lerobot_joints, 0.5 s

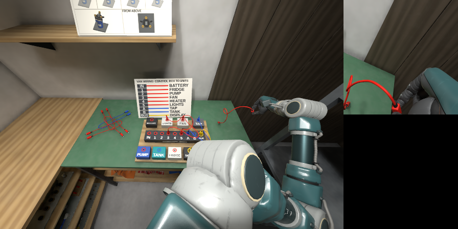R joints -49 13 101 112 64 -72 0, -11 -646 1077, 19 -14 -97, 40 -89 20, 0, tips 14 37 123, 16 58 125, 7 45 62, -10 43 56, -22 42 51. Torso joints 802. Base. Head -54 49. Camera 94 -68 1520, 39 -52 -76, -80 -59 0
{"j1.pos": -49.2, "j2.pos": 13.2, "j3.pos": 101.0, "j4.pos": 112.2, "j5.pos": 63.6, "j6.pos": -72.0, "j7.pos": -0.1, "grip.pos": 0, "thumb_x.pos": 14.3, "thumb_y.pos": 37.1, "thumb_z.pos": 123.3, "index_x.pos": 15.9, "index_y.pos": 57.7, "index_z.pos": 124.8, "middle_x.pos": 6.5, "middle_y.pos": 44.8, "middle_z.pos": 62.4, "ring_x.pos": -10.0, "ring_y.pos": 43.1, "ring_z.pos": 56.0, "little_x.pos": -22.0, "little_y.pos": 41.6, "little_z.pos": 50.9, "t1.pos": 801.9, "forward.pos": 0.0, "left.pos": 0.0, "turn_left.pos": 0.0, "pan.pos": -53.6, "tilt.pos": 49.1}

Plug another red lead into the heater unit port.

{"j1.pos": -43.4, "j2.pos": 2.3, "j3.pos": 117.3, "j4.pos": 117.6, "j5.pos": 87.3, "j6.pos": -88.6, "j7.pos": -7.3, "grip.pos": 0, "thumb_x.pos": 18.5, "thumb_y.pos": 61.3, "thumb_z.pos": 112.5, "index_x.pos": 20.7, "index_y.pos": 33.5, "index_z.pos": 113.1, "middle_x.pos": 6.4, "middle_y.pos": 44.1, "middle_z.pos": 62.9, "ring_x.pos": -10.4, "ring_y.pos": 42.5, "ring_z.pos": 55.8, "little_x.pos": -21.4, "little_y.pos": 41.7, "little_z.pos": 51.6, "t1.pos": 802.7, "forward.pos": 0.0, "left.pos": 0.0, "turn_left.pos": 0.0, "pan.pos": -53.5, "tilt.pos": 49.1}
